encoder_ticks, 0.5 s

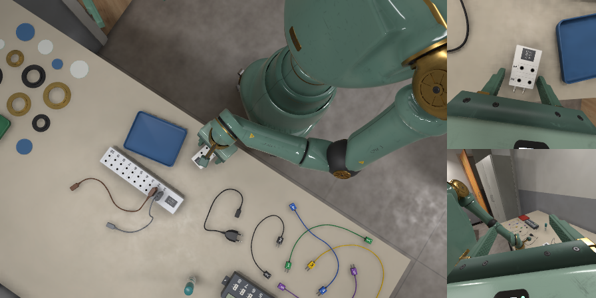R joints 53 35 -34 91 -74 83 -91, 474 -86 472, -12 99 -7, 99 13 11, 110. L joints 19 17 -42 90 35 -97 92, 440 163 23, 31 12 -94, 37 -93 1, 66. Torso joints 429. Camera 432 246 994, -3 -8 -100, -93 36 0
2651,2449,1664,3084,1204,2998,1010,110,2264,2239,1576,3070,2449,942,3098,66,429

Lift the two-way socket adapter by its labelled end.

2651,2449,1664,3084,1205,2998,1010,110,2264,2239,1575,3069,2447,947,3096,26,429
